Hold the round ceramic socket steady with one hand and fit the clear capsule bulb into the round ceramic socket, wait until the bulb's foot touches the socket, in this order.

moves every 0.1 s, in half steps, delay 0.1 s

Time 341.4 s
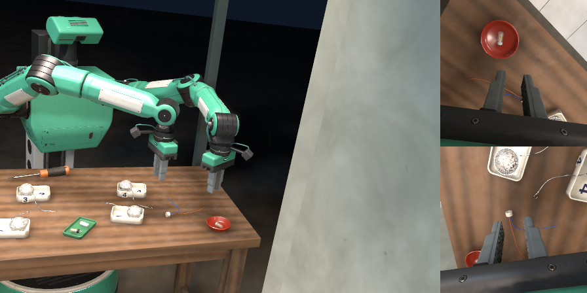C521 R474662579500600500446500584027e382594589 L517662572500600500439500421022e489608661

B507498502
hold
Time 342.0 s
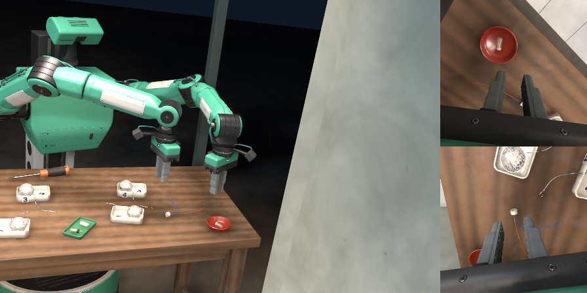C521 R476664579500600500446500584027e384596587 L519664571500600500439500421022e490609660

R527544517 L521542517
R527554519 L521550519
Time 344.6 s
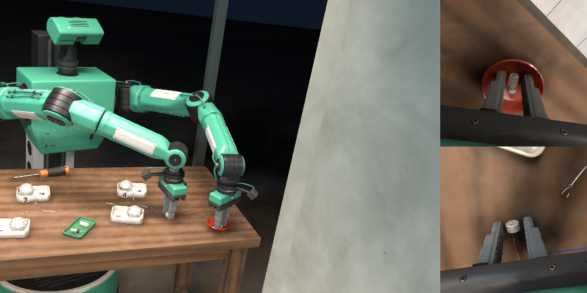C521 R484697583500600500447500585027e394616587 L527695575500600500437500422022e497623663

R498498502
hold
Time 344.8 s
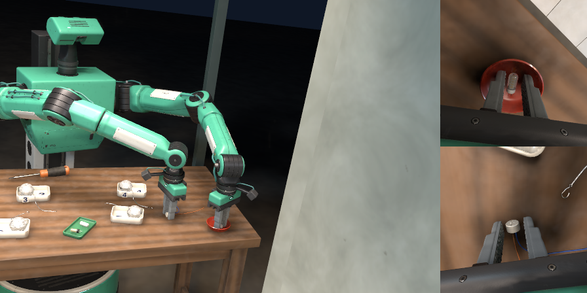C521 R484697583500600500447500585027e394616587 L527695575500600500437500422022e497623663

R496498500500500500482 L498498502500500500486
hold
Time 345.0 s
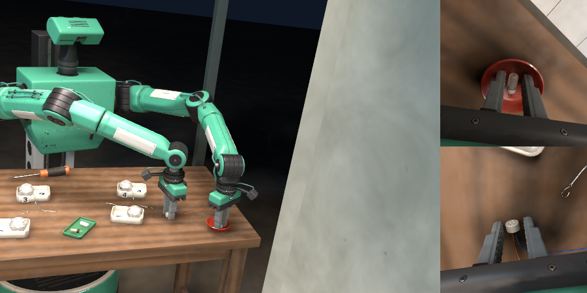C521 R484697583500600500447500585016e394616587 L527695575500600500437500422022e497623663

hold
hold
hold
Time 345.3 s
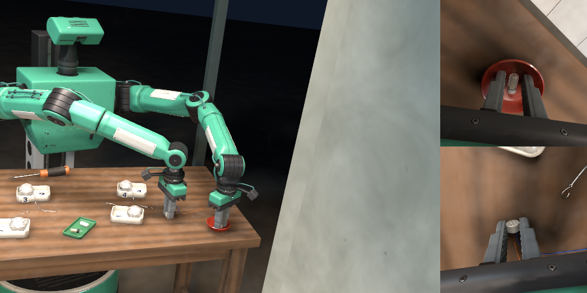C521 R484697583500600500447500585016e394616587 L527695575500600500437500422022e497623663

hold
hold
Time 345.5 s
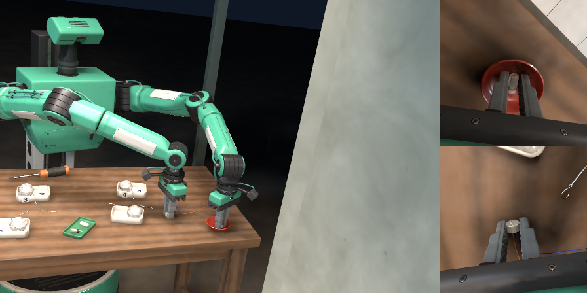C521 R484697583500600500447500585016e394616587 L527695575500600500437500422011e497623663

L496496502500500500496
hold
L498496500498500500496
R498496502 L498494500
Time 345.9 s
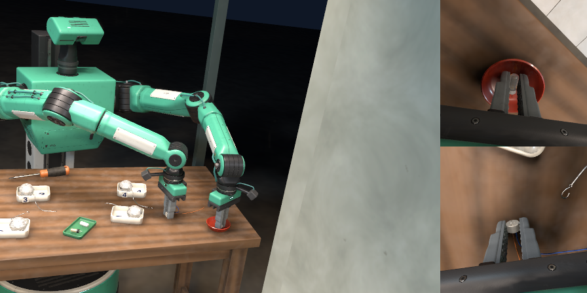C521 R484697583500600500447500585016e394616587 L527695575500600500437500422011e497623663

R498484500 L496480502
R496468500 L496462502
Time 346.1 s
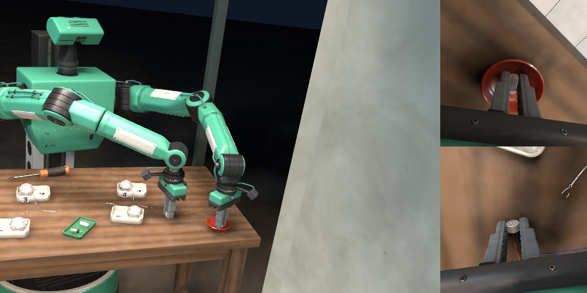C521 R484697583500600500447500585016e394615587 L527695575500600499437499422011e498622663

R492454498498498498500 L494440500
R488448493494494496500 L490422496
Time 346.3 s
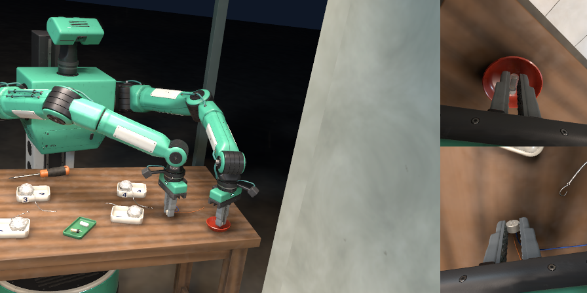C521 R484694583500600500447500585016e394614587 L527691575500600499437499422011e497621664

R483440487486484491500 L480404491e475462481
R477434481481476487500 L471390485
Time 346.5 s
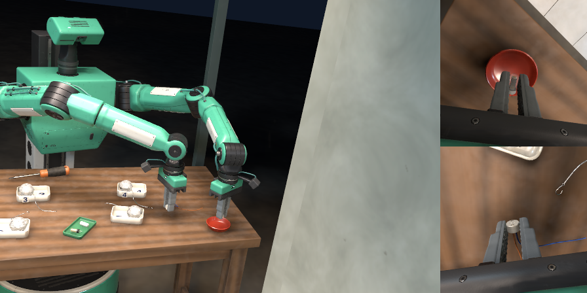C521 R483687582502600497444504583017e390607586 L526681574500600499437499422011e495615663

R463426468473468483500 L455386478
R452420458469462480500 L443392471
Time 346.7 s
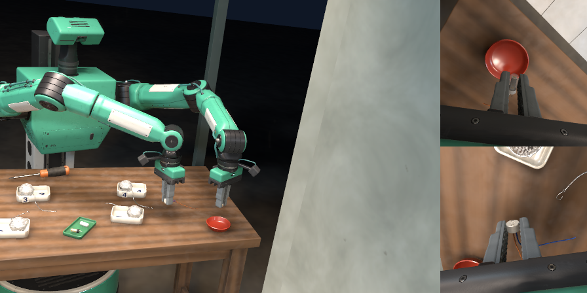C521 R480680579509599488436514575017e383598585 L522668572500600499437499422011e491609661

R442422449467460478500 L428404466
R435430445467460478500 L418416462
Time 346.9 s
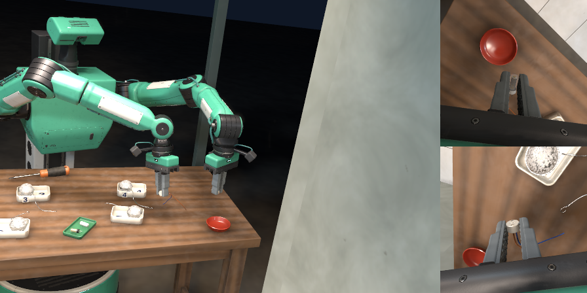C521 R475671574519596478427529562016e372588582 L516657569500600499437499422011e486605658

R429438443467460478500 L416434464
R427444442467460478500 L419450468496504500500
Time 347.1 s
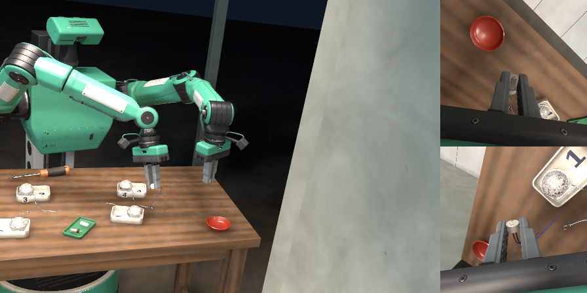C521 R468664568531590470422542546016e360581579 L506649565500600499437499422011e481602654

R425450442467458478500e372480456 L427464470486512499500
R425456444467458478500e361522431 L431472471476520501500
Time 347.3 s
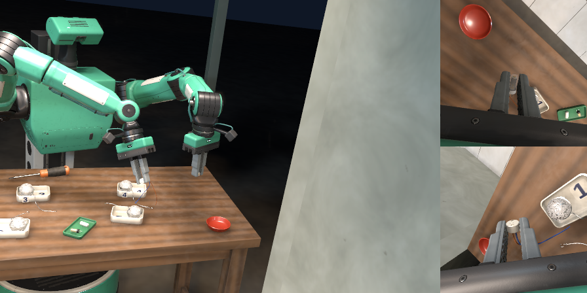C521 R462659563540585465420551532016e353579578 L500645562500600498436499423011e479601654

R425462444467460476500e357548427 L422472466466526502500
R426466446467460476500e357562437 L402472459458532502500
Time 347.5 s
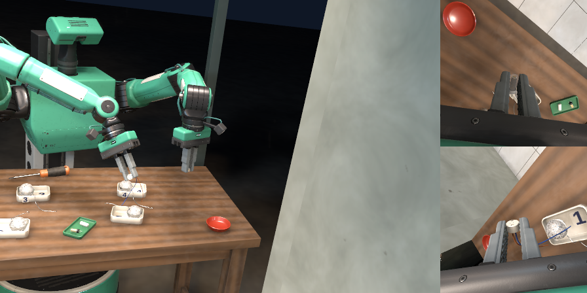C521 R451653556556574462422562507016e329583568 L490641558499599487429490430011e481596659

R428466451467458476500e358574447 L392472459452536502500
R430470453465458476500e366572464 L390474461452538502500
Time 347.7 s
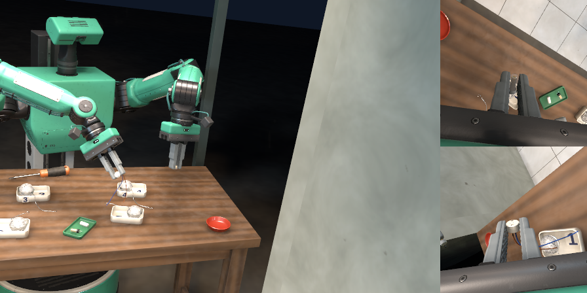C521 R443650550568564463428568487016e313590562 L479638553496596471421480442011e483593664

R434476455465460476500e382550488 L392480465452538504500
R440480459467460478500e398542501 L393484469452538504500
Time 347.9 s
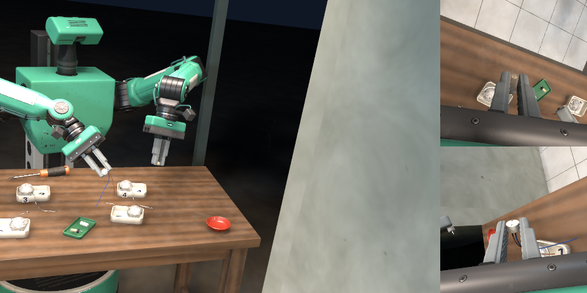C521 R435647544578552467438571467016e299596561 L466636549491589456414471459011e486592666

R447480467467460478500e412540506 L399484473452538502500e521518511
R449482470467460476500e431524511 L401484475452538502500e520526503
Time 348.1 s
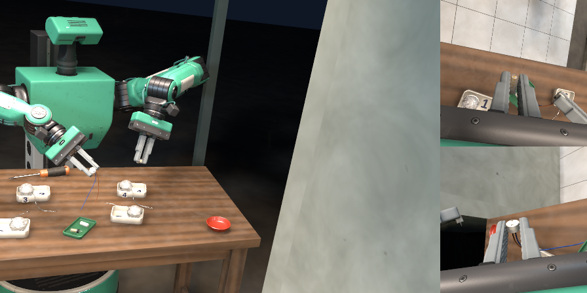C521 R429645540587542473450570449016e289600561 L455634545483580443410464477011e488594668

R455482474467460476500 L407488478452538502500e524540497
R461484480467460476500 L413488480452538502500e525552489
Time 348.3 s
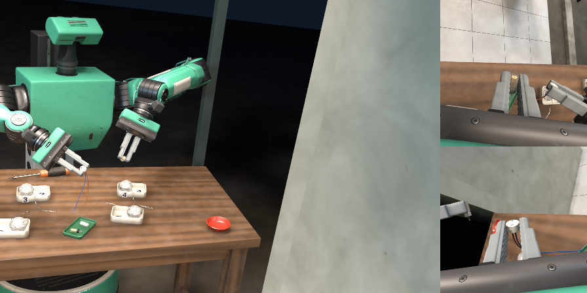C521 R424644538592534480461567437016e285601562 L447633543476572435408462491011e489595668

R469488486467458478500 L421490482452538502500e525568481
R472488493467458478500 L427490484454538502500e527588477
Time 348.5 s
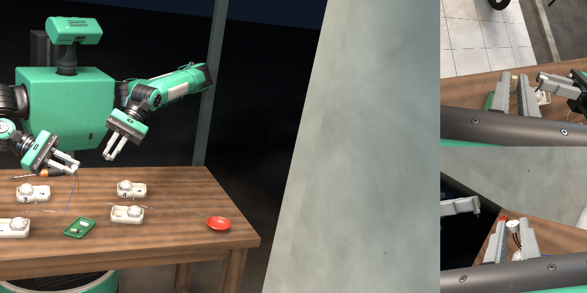C521 R419642535597522494482559421016e280602564 L435632540463556426409462516011e492603667

R480490499467458476500e499542482 L433490487454538504500e525608471
R484492501467458476500e507548476 L438490489452538504500
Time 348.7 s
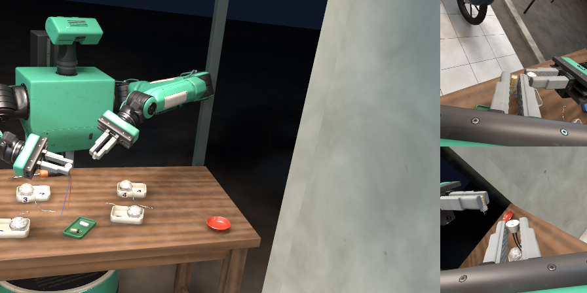C521 R416641534599514507499549413016e279606563 L427630539452543424413466535011e495613664

R486492503467460476500e521536477 L446492491452538502500
R492492510467460476500 L456490492452536502500
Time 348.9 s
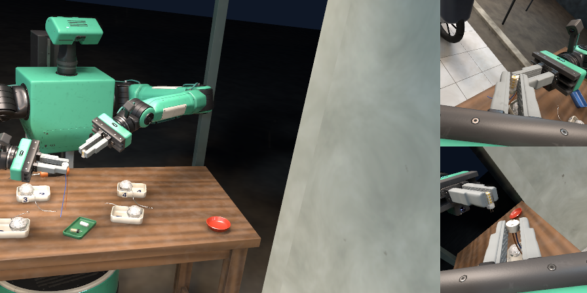C521 R414641534598509518513540409016e280609561 L421630538443533424418471549011e496620662

R497494512467460478500 L466490494454534502500
R499496512469464480500 L472494497460532502500
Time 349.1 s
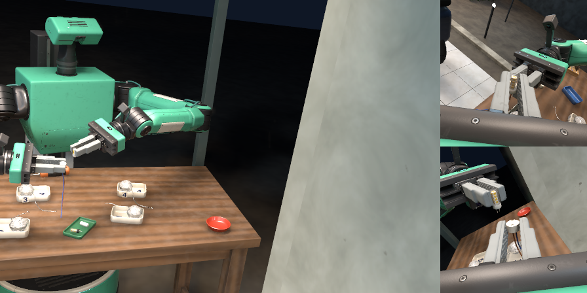C521 R413640535594503535534523409016e285612558 L415628536431517430428483567011e493645655

R499496512477470483500 L480496499468526502500
R500496510483476487500 L488496501476518503500
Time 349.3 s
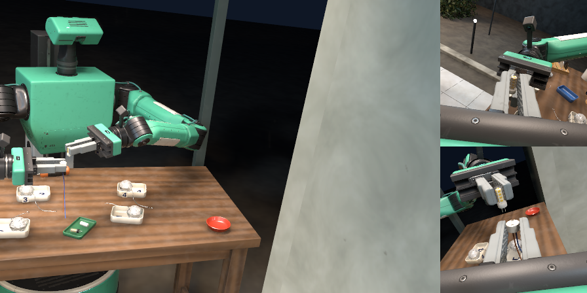C521 R413640535590502544544513411016e287613557 L413628536425509435434491575011e491652653

R502494510486484491500 L492496502484512501500
R502496508492492496500 L494498502492506500500
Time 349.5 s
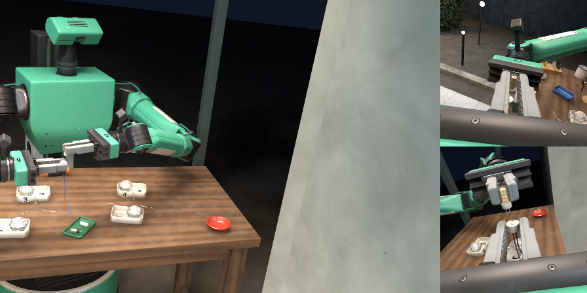C521 R413640536584501554554503416016e292614555 L412628535420501441441498580011e486661650

hold
hold
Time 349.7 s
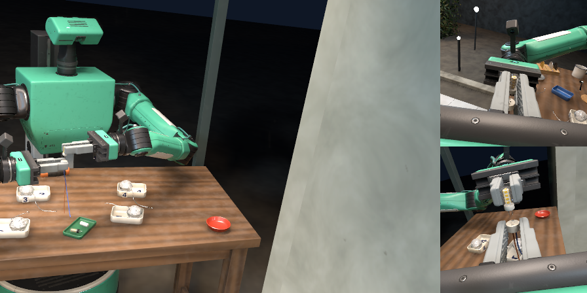C521 R413640536583501556556500417016e292614555 L411628535419500442442500581011e485662649

R502498504500500498500
hold
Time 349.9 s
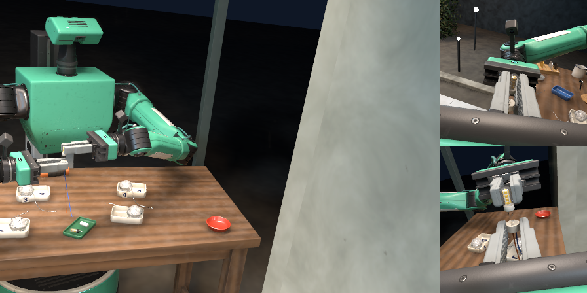C521 R413640536583501556556500417016e292614555 L411628535419500442442500581011e485662649

R500498502
hold
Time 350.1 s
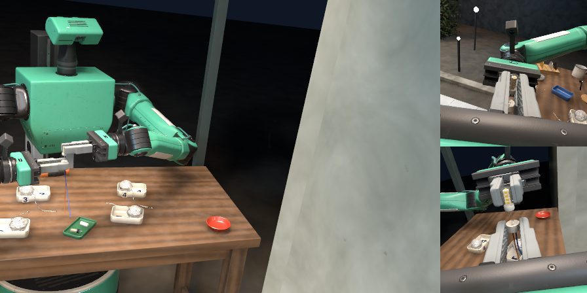C521 R413640537583500556556500417016e292614555 L411628535419500442442500581011e485662649

hold
R502496504 L502496504
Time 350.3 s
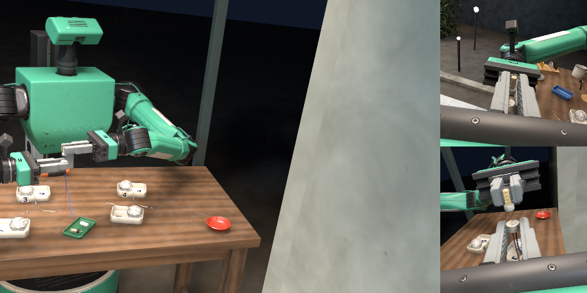C521 R413640536583500556556500417016e292614555 L411628535419500442442500581011e485662649

R504496504 L504496504
hold
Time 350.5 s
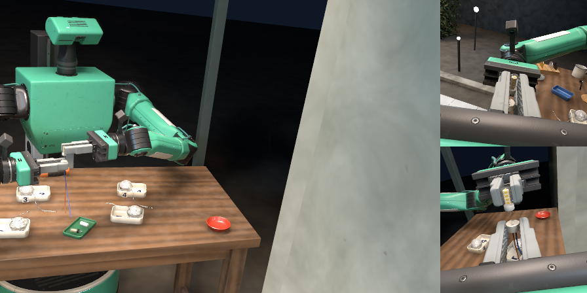C521 R413640536583500556556500417016e293614555 L411627535419500442442500581011e485662649

hold
R500498504
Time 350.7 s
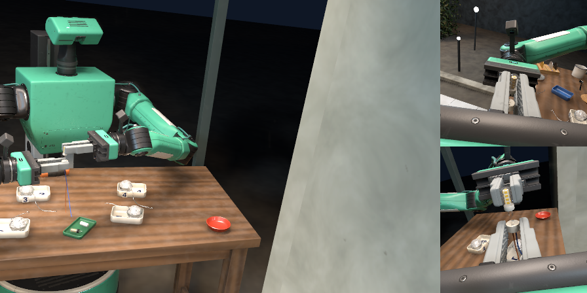C521 R414640537583500556556500417016e293614555 L412627535419500442442500581011e485662649

hold
L500500504500502500500
L500502504502506500500
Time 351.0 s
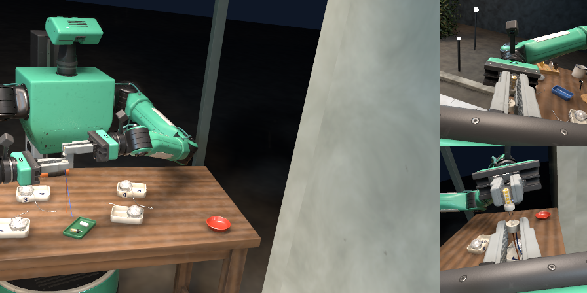C521 R414640537583500556556500417016e293614555 L412627535419500442442500581011e485662649

L500502502502506498500
L500504502502504498500
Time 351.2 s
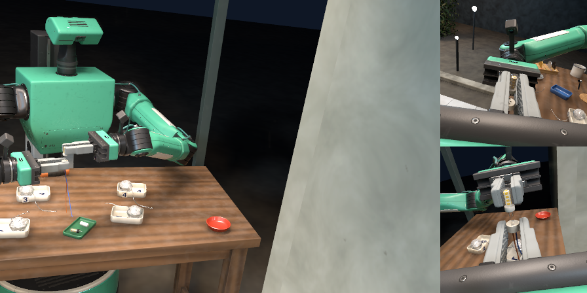C521 R414640537583500556556500417016e293614555 L412628535417501444444499583011e484662649

L500504504
L500502504500502500500
